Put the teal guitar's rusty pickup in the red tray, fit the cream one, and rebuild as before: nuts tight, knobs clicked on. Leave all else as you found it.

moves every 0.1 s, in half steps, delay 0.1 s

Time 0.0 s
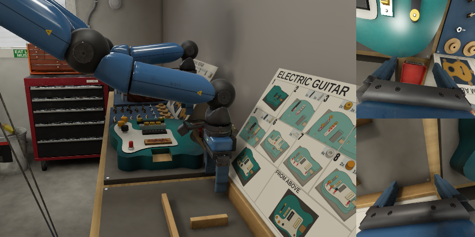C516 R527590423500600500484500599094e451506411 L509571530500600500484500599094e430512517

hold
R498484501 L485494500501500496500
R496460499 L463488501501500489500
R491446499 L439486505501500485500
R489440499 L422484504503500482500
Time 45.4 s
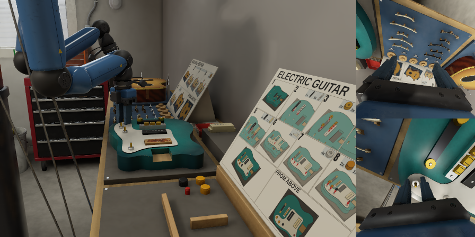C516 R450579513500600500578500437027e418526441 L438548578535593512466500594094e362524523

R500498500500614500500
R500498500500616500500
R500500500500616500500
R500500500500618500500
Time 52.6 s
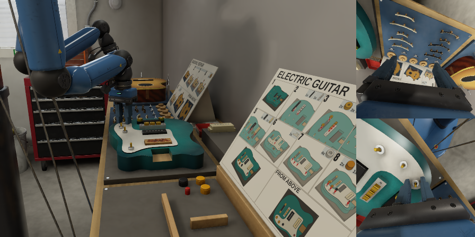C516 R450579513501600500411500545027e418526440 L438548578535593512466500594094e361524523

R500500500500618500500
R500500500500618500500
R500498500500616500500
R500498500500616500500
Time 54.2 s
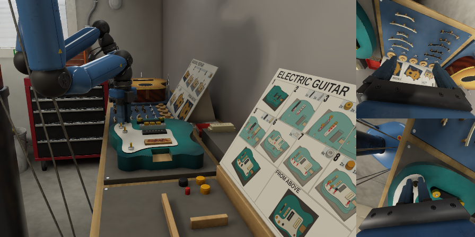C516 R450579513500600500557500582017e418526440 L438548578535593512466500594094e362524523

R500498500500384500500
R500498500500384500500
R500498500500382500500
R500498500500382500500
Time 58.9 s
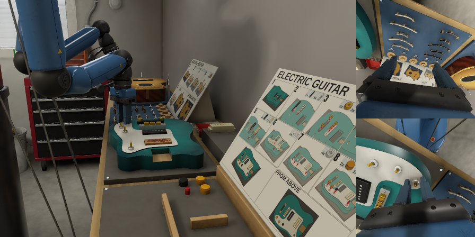C516 R450579513500600500430500572027e418526440 L438548578535593512466500594094e361523523

R500498500500618500500
R500498500500618500500
R500500500500618500500
R500500500500618500500
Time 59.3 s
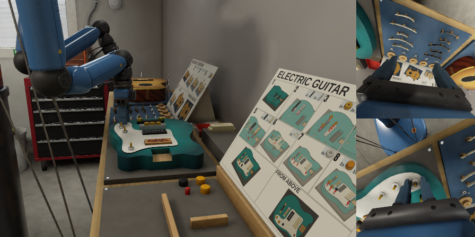C516 R450578513500600500512500599027e418526440 L438548578535593512466500594094e361523523

R500500500500610500481
R500500500500568500500
R499500498500522500500
hold
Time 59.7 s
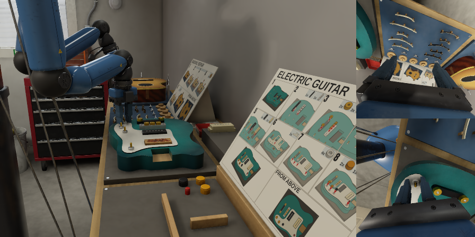C516 R450579513500600500576500565027e418526441 L438548578535593512466500594094e361523523

hold
hold
R500498500500492500500
R500498500500450500500
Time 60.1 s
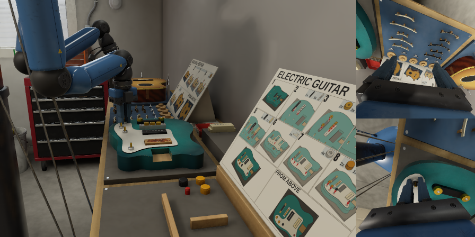C516 R450579513500600500577500564016e418526440 L438548578535593512466500594094e362524523

R500498500500406500500
R500498500500386500500
R500498500500384500500
R500498500500384500500
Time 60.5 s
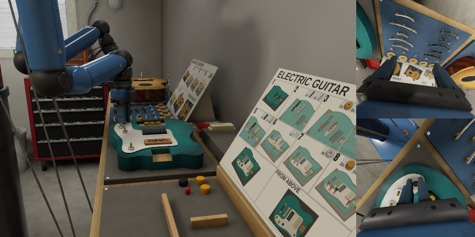C516 R450579513500600500528500596016e418526440 L438548578535593512466500594094e362524523

R500498500500382500500
R500498500500382500500
R500498500500382500500
R500498500500382500500
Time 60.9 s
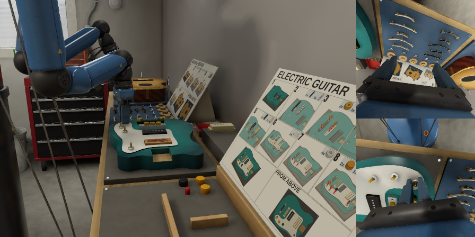C516 R450579513500600500442500582016e418526440 L438548578535593512466500594094e362524523

R500498500500382500500
R500498500500382500500
R500498500500382500500
R500498500500384500500
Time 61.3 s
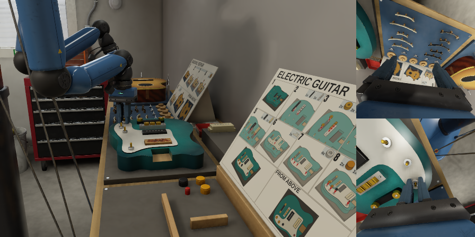C516 R450579513500600500400500505016e418526440 L438548578535593512466500594094e361524523

R500498500500384500500
R500498500500382500500
R500498500500382500500
R500498500500382500500
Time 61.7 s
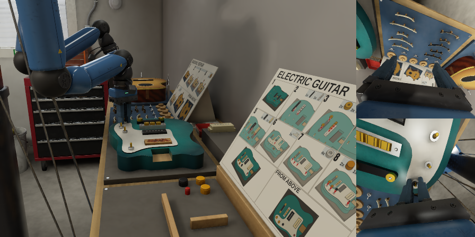C516 R450578513500600500433500425016e418526440 L438548578535593512466500594094e361524523

R500500500500382500500
R500500500500382500500
R500500500500384500500
R500500500500382500500
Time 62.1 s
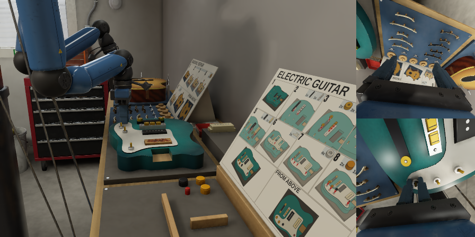C516 R450578513500600500517500401016e418526441 L438548578535593512466500594094e361523523

R500500500500390500500
R500500500500432500500
hold
hold
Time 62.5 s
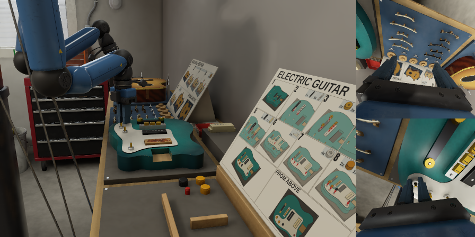C516 R450578513500600499579500438016e418526441 L438548578535593512466500594094e361523523

hold
R500496500
R500492500
hold
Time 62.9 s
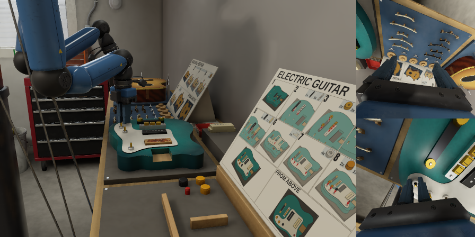C516 R450578513500600499579500439016e418526441 L438548578535593512466500594094e361524523

hold
hold
R500478500
R501458496500502500500
R510458480500518500500
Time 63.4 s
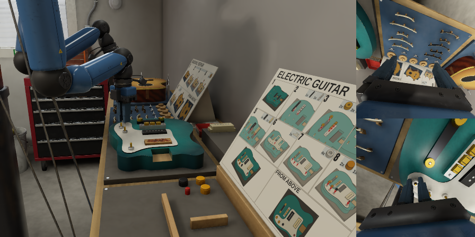C516 R450576513500600500579500439016e418526441 L438548578535593512466500594094e362524523

R525470460500540500500
R538482442500568500500
R548490426500588500500
R553496418500590500500
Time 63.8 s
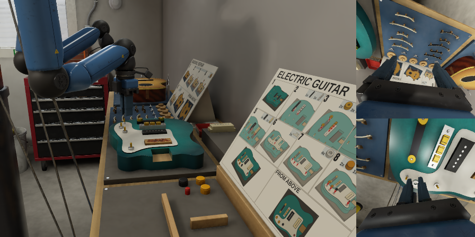C516 R455569505500600500557500418016e416527437 L438548578535593512466500594094e362524523

R557500415497586499500
R558500412497584499500
R556500413497582499500
R556500413497582499500
